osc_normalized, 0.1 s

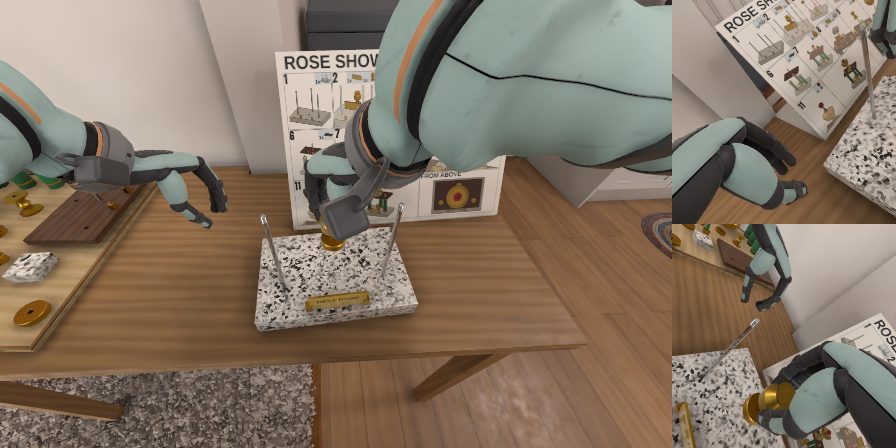R 519 6 159, 1 1 -100, 80 60 1, 24, tips 14 19 104, 19 56 105, 4 56 105. L 560 172 129, -7 -24 -97, -97 23 2, 18, tips 13 -24 105, 18 -54 105, 4 -55 105. Base. Head 0 21. Camera 317 1 371, 68 0 -74, 0 -100 0

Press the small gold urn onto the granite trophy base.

[-0.001, 0.000, -0.110, 0.000, 0.000, 0.000, 0.77, 0.000, 0.000, 0.000, 0.000, 0.000, 0.000, 0.000, 0.000, 0.000, 0.000, 0.000, 0.000, 0.000, 0.000, 0.000, 0.56, 0.000, 0.000, 0.000, 0.000, 0.000, 0.000, 0.000, 0.000, 0.000, 0.000, 0.000, 0.000, 0.000, 0.000]
